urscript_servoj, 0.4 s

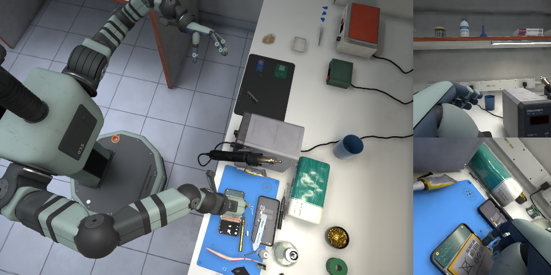R joints 113 9 48 75 38 0 -21, 638 -47 14, -1 9 -100, 100 9 0, 34, tips 11 7 98, 12 69 98, 5 38 53, -8 37 47. L joints 158 113 65 123 57 -11 -40, 435 350 239, 43 -73 -53, -89 -26 -38, 81, tips 13 10 103, 18 -89 104, 3 -89 105, -11 -90 102. Torso joints 550. Camera 572 -166 933, -9 33 -94, 96 27 0
servoj([1.9795, 0.1512, 0.8430, 1.3166, 0.6599, 0.0060, -0.3602]) # right
rq_move(147) # right
set_thumb([0.011, 0.007, 0.098]) # right
set_index([0.012, 0.069, 0.098]) # right
set_middle([0.005, 0.038, 0.053]) # right
set_ring([-0.008, 0.037, 0.047]) # right
servoj([2.7625, 1.9731, 1.1334, 2.1488, 0.9941, -0.1871, -0.6928]) # left
rq_move(0) # left
set_thumb([0.013, 0.010, 0.103]) # left
set_index([0.018, -0.089, 0.104]) # left
set_middle([0.003, -0.089, 0.105]) # left
set_ring([-0.011, -0.090, 0.102]) # left
set_torso([0.550])

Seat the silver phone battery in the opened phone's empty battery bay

servoj([1.9835, 0.1512, 0.8435, 1.3188, 0.6623, 0.0039, -0.3594]) # right
rq_move(150) # right
set_thumb([0.012, 0.006, 0.099]) # right
set_index([0.012, 0.070, 0.098]) # right
servoj([2.7625, 1.9735, 1.1349, 2.1486, 0.9952, -0.1877, -0.6928]) # left
